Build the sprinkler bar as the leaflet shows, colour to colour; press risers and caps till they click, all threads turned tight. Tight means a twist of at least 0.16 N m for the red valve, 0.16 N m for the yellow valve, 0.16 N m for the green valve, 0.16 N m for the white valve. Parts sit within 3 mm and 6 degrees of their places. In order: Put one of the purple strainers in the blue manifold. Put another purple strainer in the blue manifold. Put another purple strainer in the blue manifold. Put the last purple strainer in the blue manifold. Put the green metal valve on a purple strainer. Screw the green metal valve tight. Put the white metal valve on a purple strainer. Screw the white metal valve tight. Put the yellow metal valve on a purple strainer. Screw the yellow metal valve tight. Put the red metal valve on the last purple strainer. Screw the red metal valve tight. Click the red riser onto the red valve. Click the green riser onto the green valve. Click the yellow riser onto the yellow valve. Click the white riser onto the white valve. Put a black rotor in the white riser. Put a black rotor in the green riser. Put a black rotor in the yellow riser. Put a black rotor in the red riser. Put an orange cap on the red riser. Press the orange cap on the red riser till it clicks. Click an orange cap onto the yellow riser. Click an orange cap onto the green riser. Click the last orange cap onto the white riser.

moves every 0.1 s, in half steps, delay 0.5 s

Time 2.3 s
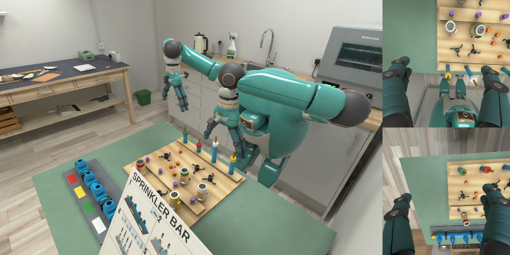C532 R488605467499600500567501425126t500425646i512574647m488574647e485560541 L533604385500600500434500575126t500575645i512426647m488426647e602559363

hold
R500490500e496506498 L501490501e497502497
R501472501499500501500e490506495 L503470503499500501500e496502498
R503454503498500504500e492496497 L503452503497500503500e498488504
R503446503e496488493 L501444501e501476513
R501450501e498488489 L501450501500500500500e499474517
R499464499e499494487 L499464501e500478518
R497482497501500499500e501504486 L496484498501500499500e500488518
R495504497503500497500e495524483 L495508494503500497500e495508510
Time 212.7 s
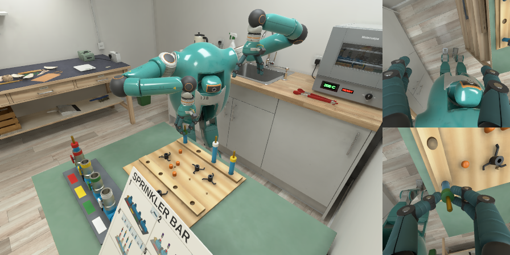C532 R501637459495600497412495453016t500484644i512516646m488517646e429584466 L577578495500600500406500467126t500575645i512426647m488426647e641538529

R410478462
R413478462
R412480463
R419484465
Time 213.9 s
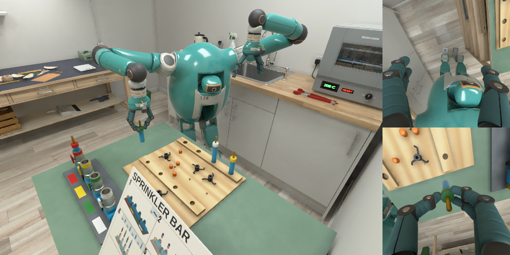C532 R452620437495600497412494453016t500483645i512515646m488517646e405559496 L577578495500600500406500467126t500575645i512426647m488426647e641538529

hold
R501500501
hold
hold
hold
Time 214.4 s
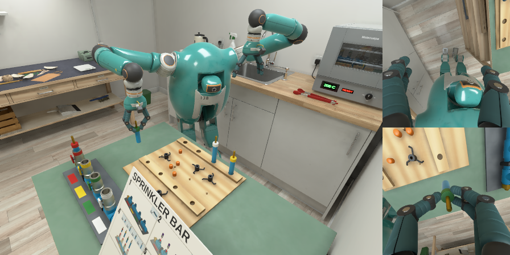C532 R450620436495600497412494453016t500483645i512515646m488517646e405559496 L577578495500600500406500467126t500575645i512426647m488426647e641538529

B504501500
B514505500
B527510501
B539515501
B549519501
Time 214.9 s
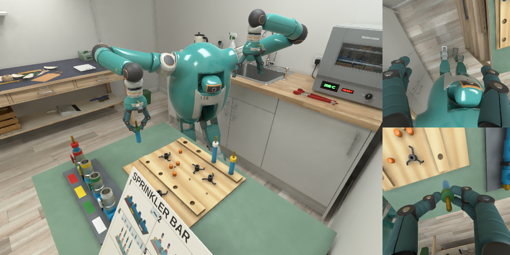C532 R450620437495600497412494453016t500483645i512515646m488517646e405559496 L577578495500600500406500467126t500575645i512426647m488426647e641538529

B554521501
R501500499 B554520501
B549518501
B542516501
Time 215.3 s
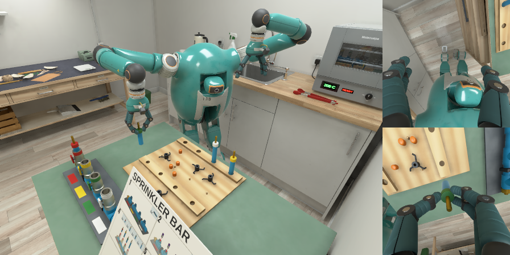C532 R455619431495600496412494453016t500483645i512515646m488517646e409558491 L582577490500600500406500467126t500575645i512426647m488426647e645538524

B531512501
B518507500
R497498505499500499500
hold
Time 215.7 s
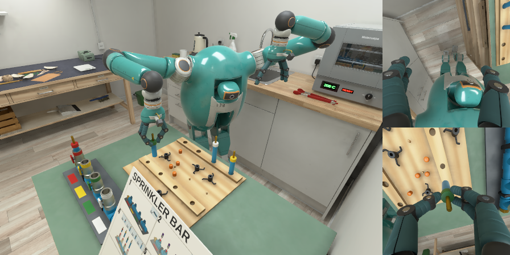C532 R473620410495600497412494452016t500483645i512515646m488517646e425559472 L600578470500600500406500466126t500575645i512426647m488426647e661538506

R494500505
hold
hold
hold
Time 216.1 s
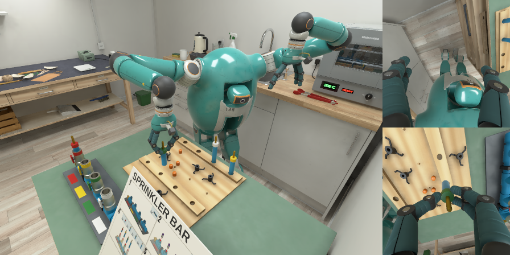C532 R482620400495600497412494452016t500483645i512515646m488517646e436558460 L608578460499600501406500466126t500575645i512426647m488426647e671538494

hold
hold
hold
hold
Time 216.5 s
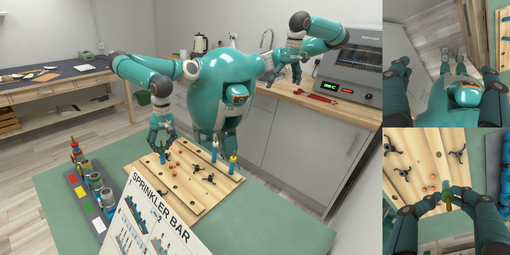C532 R481620401495600497412494452016t500483645i512515646m488517646e435558461 L607578461500600500406500466126t500575645i512426647m488426647e671538494

R477492489
R448484477
R424476468
R409472460
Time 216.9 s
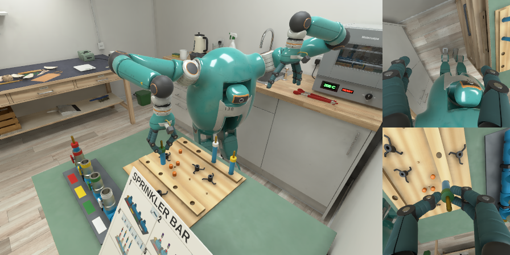C532 R481620401495600497412494452016t500483645i512515646m488517646e435558461 L607578461500600500406500466126t500575645i512426647m488426647e671538494

R406472457
R403472457t500510496m500490497
R403470457t500512495i500492497m500489496
R406470457t500510496i500493498m500490497
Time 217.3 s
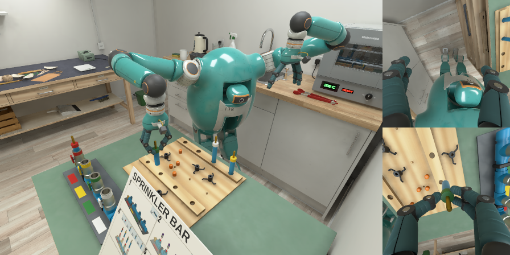C532 R471617397495600497412494452016t500483645i512515646m488517646e435556463 L607578461500600500406500466126t500575645i512426647m488426647e671538494

R412472461499502501500t500512495i500492497m500489496
R420476464t500513495i500491497m500488496
R438482472t500514494i500490497m500487495
R457488479
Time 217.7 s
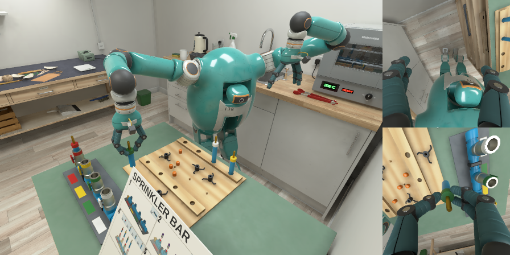C532 R449610387496600497412495452015t500483645i512515646m488517646e435558462 L607578461500600500406500466126t500575645i512426647m488426647e671538494

R478492490
R495498497t500509497i500494498m500491497
hold
R500500500
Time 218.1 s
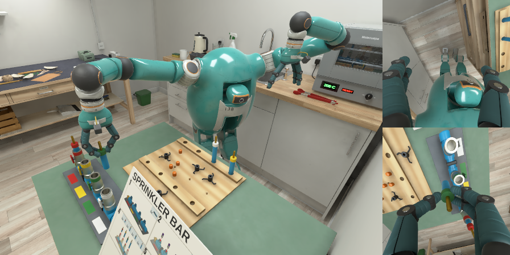C532 R433605380496600497412495453015t500484645i512515646m488517646e437562456 L607578461500600500406500466126t500575645i512426647m488426647e671538494

Rt500510496
hold
hold
hold
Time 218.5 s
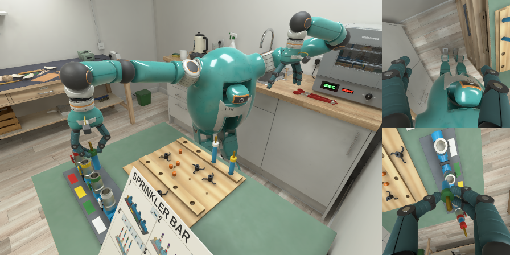C532 R429604378495600497412494453016t500483645i512515646m488517646e439564452 L607578461500600500406500466126t500575645i512426647m488426647e671538494

R499500501
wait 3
R494506490
R488512481
R493514483
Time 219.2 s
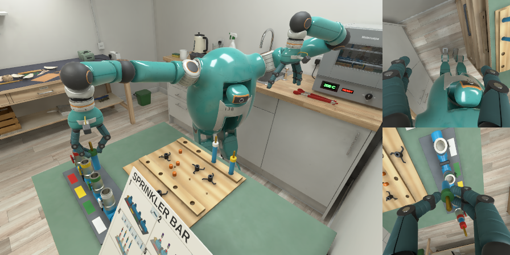C532 R429604378495600497412494453016t500483645i512515646m488517646e439564452 L607578461500600500406500466126t500575645i512426647m488426647e671538494

R494514490
R496510496
R499508499
R500510500
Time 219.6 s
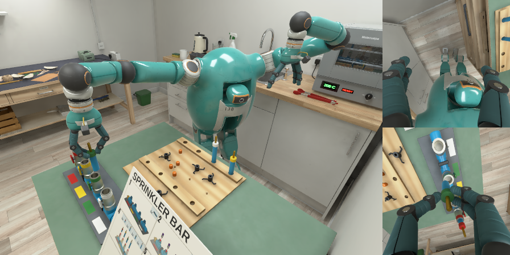C532 R428605376495600497412494453016t500483645i512515646m488517646e441565450 L607578461500600500406500466126t500575645i512426647m488426647e671538494

R499512501
R499512501
R500510500
R500506500
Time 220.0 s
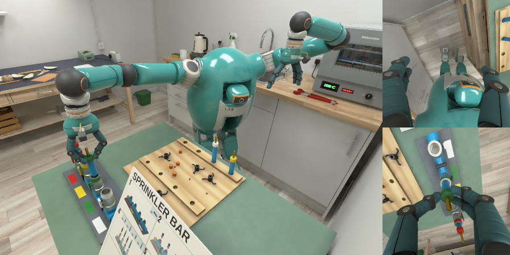C532 R427608374495600497412494453016t500483645i512515646m488517646e441566448 L607578461500600500406500466126t500575645i512426647m488426647e671538494

hold
hold
hold
R500508500t500517493i500489496m500486495
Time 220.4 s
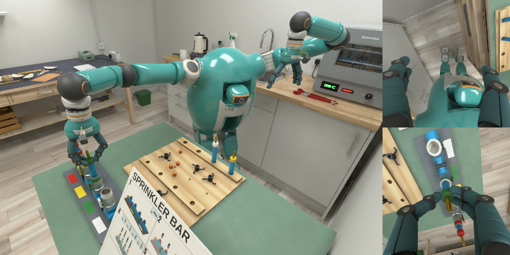C532 R427610375495600497412494453016t500483645i512515646m488517646e441567449 L607578461500600500406500466126t500575645i512426647m488426647e671538494

R500514500t500524488i500483493m500480491
R500518500i500482493m500479491
R500518500t500524488
R500518500i500482492
R500520500
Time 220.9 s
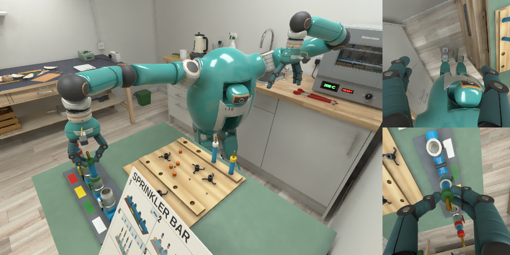C532 R427611375495600497412494453016t500483645i512515646m488517646e441567449 L607578461500600500406500466126t500575645i512426647m488426647e671538494

R500526500500500500500t500527485i500479490m500476489
R499534499t500530483i500477490m500473488
R499542496t500532480i500473487m500472487
R500548497
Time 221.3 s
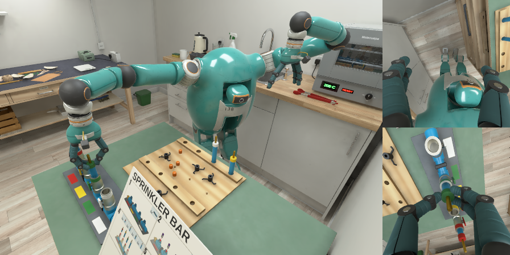C532 R427615375495600497412494453014t500485644i512515646m488516646e440568450 L607578461500600500406500466126t500575645i512426647m488426647e671538494

R499548499
Rt500531482
hold
hold
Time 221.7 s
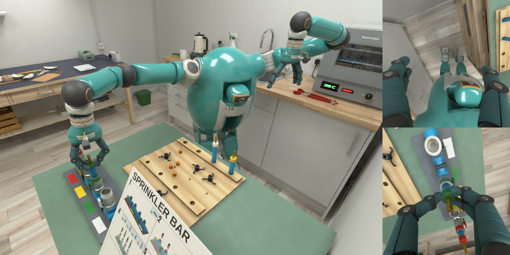C532 R427615375495600495412493453013t500485644i512515645m488516646e439568451 L608578461500600500406500466126t500575645i512426647m488426647e671538494

R497532497
R497518497
R499504499
R499492499
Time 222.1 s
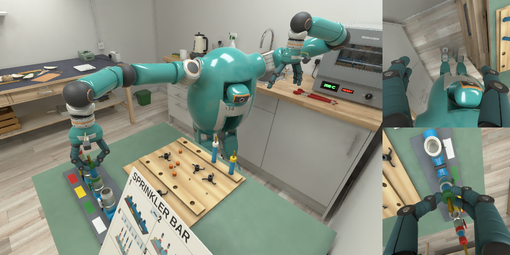C532 R427616375494600494412492453012t500486643i512515645m488517645e439568451 L608578461499600500406500466126t500575645i512426647m488426647e671538494

R499492499
R500492500
hold
hold
hold
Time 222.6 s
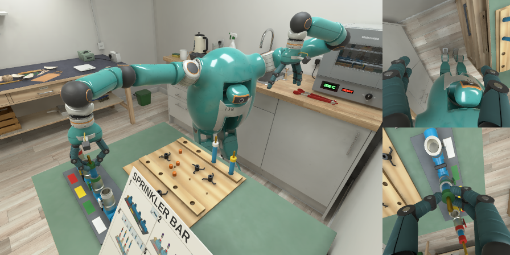C532 R427615375494600496412493453013t500485644i512514645m488517645e440569450 L607578461500600501406500466126t500575645i512426647m488426647e671538494

R500498500t500518492i500487495m500486495
R500500500t500501500i500500501m500499500e501492501
Rt500499500i500501500m500501500
Rt500498499i500502499m500503499
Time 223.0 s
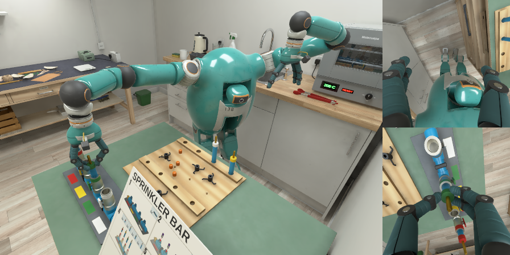C532 R427615374495600496412494453013t500485644i512514646m488516646e440568450 L607577461500600500406500466126t500575645i512426647m488426647e671538494

Rt500498499i500503499m500504499
Rt500495500i500508500m500506500
Rt500493501i500508501m500506501
Rt500495501m500504501
hold
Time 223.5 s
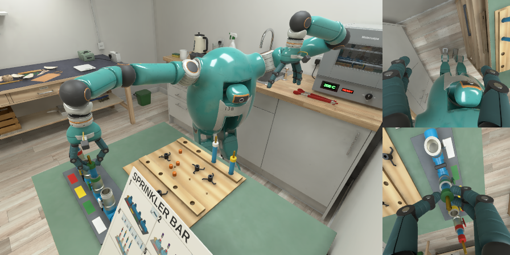C532 R427615374495600496412494453018t500481645i512516646m488518646e440567450 L607577461500600500406500466126t500575645i512426647m488426647e671538495

Ri500501500
hold
R500504500
hold
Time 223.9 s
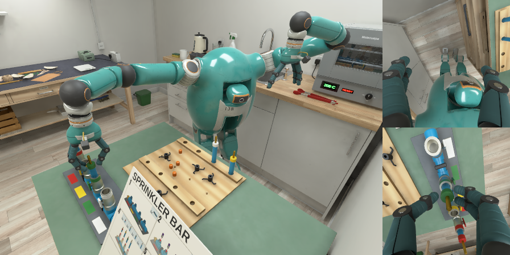C532 R427615374495600496412494453030t500476645i512523647m488523646e440567450 L607578461500600500406500466126t500575645i512426647m488426647e671538494

hold
hold
R500470500
R504442502t500499500i500501500
R522430507
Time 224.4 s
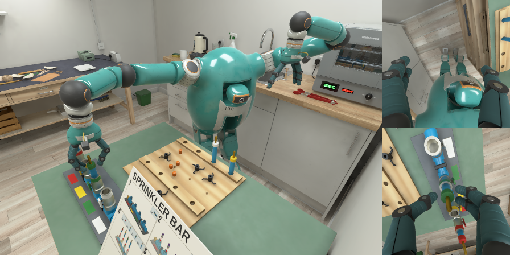C532 R427615374495600496412494453032t500475645i512524647m488524647e440567450 L607578461500600500406500466126t500575645i512426647m488426647e671538494

R545436511
R573462516
R596490522
R603506526
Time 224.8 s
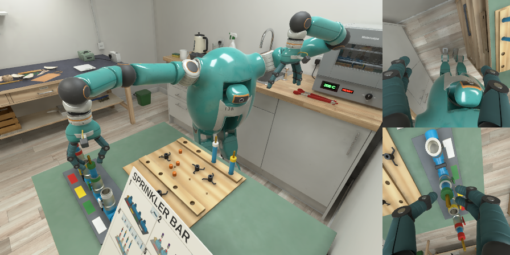C532 R427611374495600496412494453032t500475645i512524647m488524647e440567450 L607578461500600500406500466126t500575645i512426647m488426647e671538494

R608510525501500499500
R608512525
R608514525
R606516524
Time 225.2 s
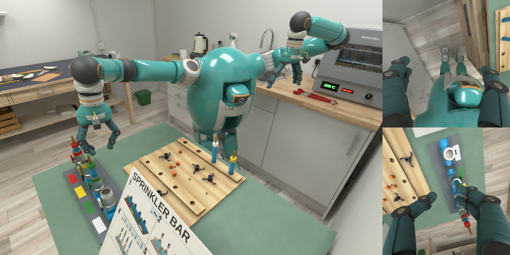C532 R439600377494600496412493453033t500474645i512525647m488524647e440563451 L607578461500600500406500466126t500575645i512426647m488426647e671538494

R605516525501500499500e514512477
R605518525e522516467
R606520524e526518463
R603518523501500499500e532524458
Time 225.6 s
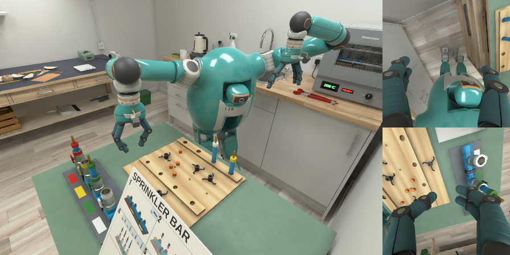C532 R466602384494600496412493453034t500474645i512525647m488524647e439563453 L607578461500600500406500466126t500575645i512426647m488426647e671538494

R605522525e540524454
R606524524e545512455
R603518523e548506458
R605526525e554506455
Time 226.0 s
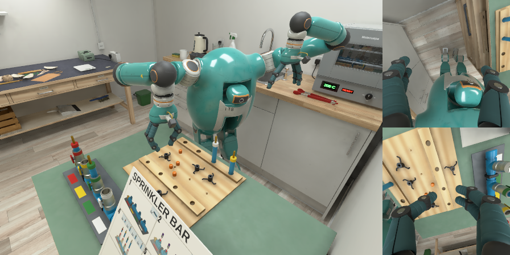C532 R489606390494600496412493453034t500474645i512525647m488524647e444566446 L607577461500600500406500466126t500575645i512426647m488426647e671538494

R603526523e559508455
R602526525501502499500
R601528523e571512459
R594532521e567502467
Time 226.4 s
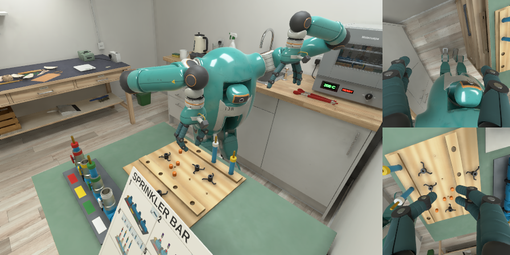C532 R510610395494600497412494453034t500474645i512525647m488524647e451569438 L607578461500600500406500466126t500575645i512426647m488426647e671538495

R584532519e563508474
R561532515e548516482
R538530509
R515518502
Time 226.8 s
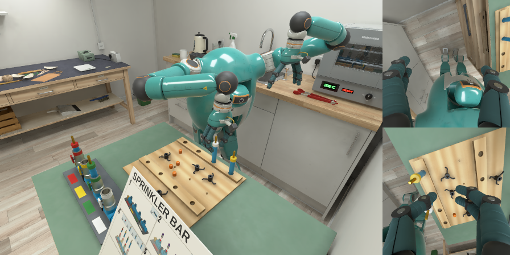C532 R535617401495600498412494453034t500474645i512525647m488524647e468572426 L607578461500600500406500466126t500575645i512426647m488426647e671538494

hold
R500500500
hold
hold
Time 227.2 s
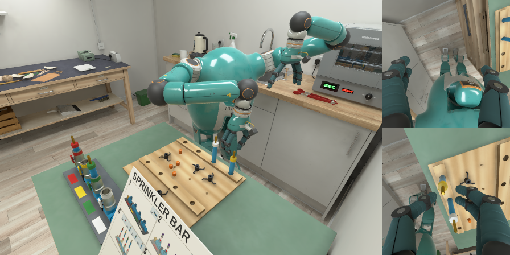C532 R549624405495600498412494453034t500474645i512525647m488524647e479575422 L607578461500600500406500466126t500575645i512426647m488426647e671538494

hold
hold
R500498500
hold
hold
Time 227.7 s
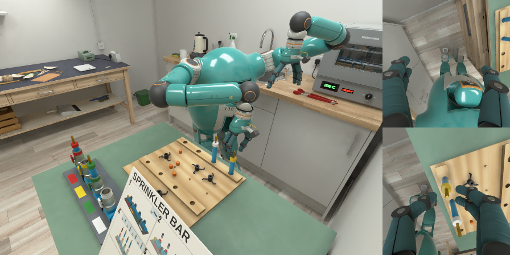C532 R550624405495600498412495454034t500474645i512525647m488524647e480575422 L607578461500600500406500466126t500575645i512426647m488426647e671538494

hold
R499522501
R498542504
R498546504
R499536501t500504500i500495500m500496500
R500522500t500510500i500489500m500495500
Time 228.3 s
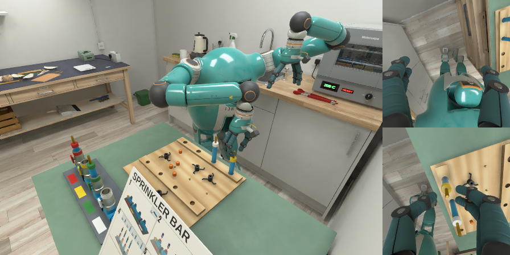C532 R550624405495600498412495454034t500474645i512525647m488524647e480575422 L607578461500600500406500466126t500575645i512426647m488426647e671538494

R500510500i500494500m500495500
Rt500505500i500494500m500495500
Rt500503500i500496500m500495500
Rt500503499i500497499m500498499
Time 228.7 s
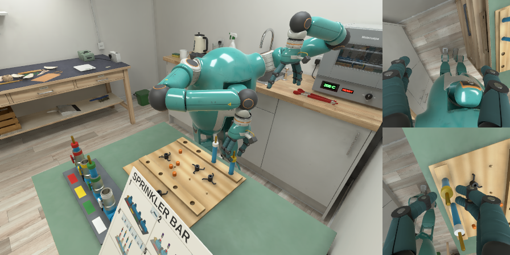C532 R550632405495600498412495454033t500474645i512525647m488524647e479579422 L607578461500600500406500466126t500575645i512426647m488426647e671538494

Rt500509496i500493497m500495497
Rt500515493i500489495m500490496
Rt500516493i500488495m500489496
hold
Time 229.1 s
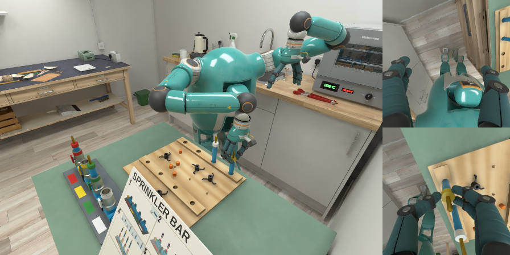C532 R550634405495600498412495453018t500482646i512517647m488519647e479580422 L607578461500600500406500466126t500575645i512426647m488426647e671538494

hold
R490476501
R475454498t500514494
R442454495
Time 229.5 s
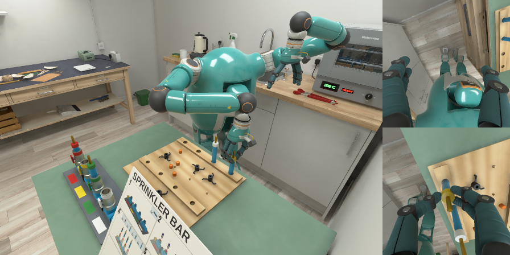C532 R550634405495600498412495453015t500484644i512516646m488518646e479580422 L607578461500600500406500466126t500575645i512426647m488426647e671538494

R411464493
R396470494
R394472495
R394474495
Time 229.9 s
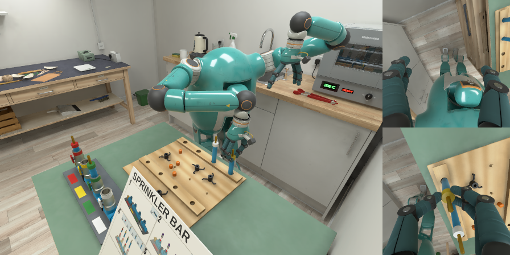C532 R547629405495600497412495453015t500484644i512516646m488518646e476578423 L607578461500600500406500466126t500575645i512426647m488426647e671538494

R396474494
R394476492
R393476493
R393476493
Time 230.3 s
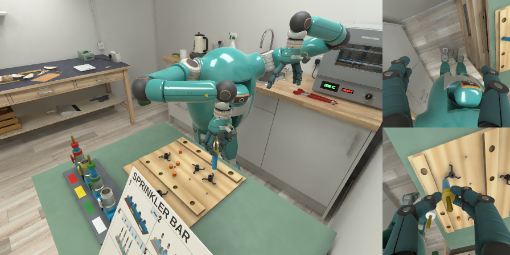C532 R526622403495600497412495454015t500484644i512516646m488518646e459572432 L607578461500600500406500466126t500575645i512426647m488426647e671538494

R396478494500502500500
R394478495
R393478493
R393478493
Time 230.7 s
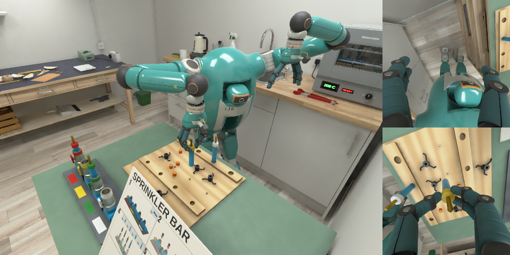C532 R502617402495600498412495453015t500484644i512516646m488518646e444564447 L607578461500600500406500466126t500575645i512426647m488426647e671538494

R396480494
R393478493
R393478493
R393478493499502501500
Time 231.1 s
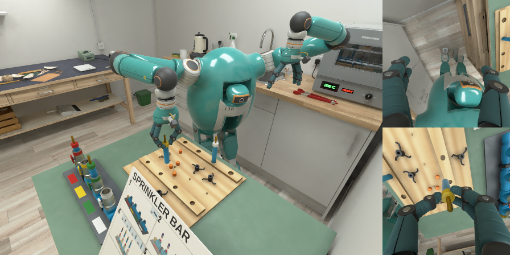C532 R478612400496600498411495454015t500484644i512516646m488518646e436556461 L607578461500600500406500466126t500575645i512426647m488426647e671538494

R393482493e496496517
R393480493
R396480494
R401480494
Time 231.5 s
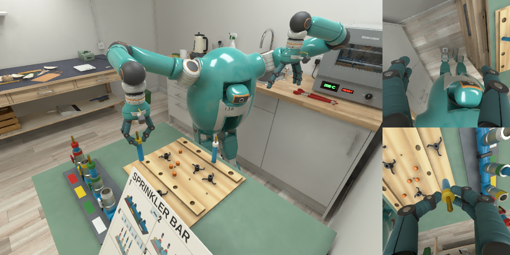C532 R455607399496600498411495454015t500484644i512516646m488518646e433550471 L607578461500600500406500466126t500575645i512426647m488426647e671538494

R412484495
R429488496
R451492498
R475496498
